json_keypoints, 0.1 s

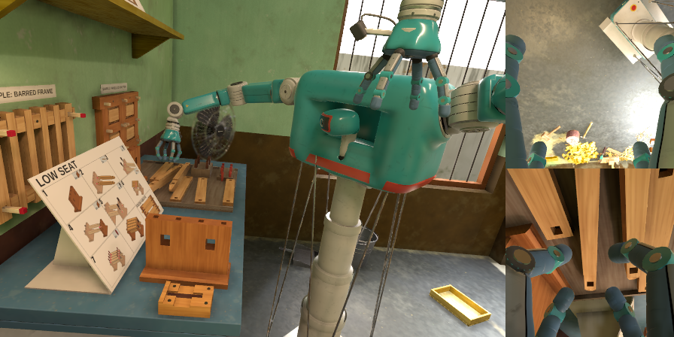R 324 -698 117, 25 19 -95, 9 97 22, 46, tips 0 -29 123, 30 0 123, 0 29 123, -30 0 123. L 348 233 483, 0 0 -100, 0 -100 0, 126, tips 0 73 123, 73 0 123, 0 -73 123, -73 0 123. Base. Camera 865 456 505, -64 -70 -31, -76 65 10
{"right": {"points": [293.5, -719.9, 231.4, 320.6, -729.4, 110.4, 326.8, -665.6, 124.6], "thumb": [0.0, -29.5, 123.2], "index": [30.1, 0.0, 123.1], "middle": [0.0, 29.5, 123.1], "ring": [-30.0, 0.0, 122.9]}, "left": {"points": [347.8, 232.9, 602.8, 347.6, 159.8, 482.8, 347.6, 305.9, 482.8], "thumb": [0.0, 72.7, 123.1], "index": [72.8, 0.0, 123.1], "middle": [0.0, -72.8, 123.1], "ring": [-72.8, 0.0, 123.1]}, "base": [0.0, 0.0, 0.000]}

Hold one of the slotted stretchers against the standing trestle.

{"right": {"points": [293.1, -720.4, 231.0, 320.3, -728.9, 109.9, 326.4, -665.3, 124.6], "thumb": [0.0, -29.7, 123.2], "index": [29.8, 0.0, 122.8], "middle": [0.0, 29.5, 123.0], "ring": [-29.7, 0.0, 122.6]}, "left": {"points": [347.9, 233.0, 602.8, 347.7, 160.0, 482.8, 347.8, 306.1, 482.8]}, "base": [-0.1, 0.0, 0.000]}
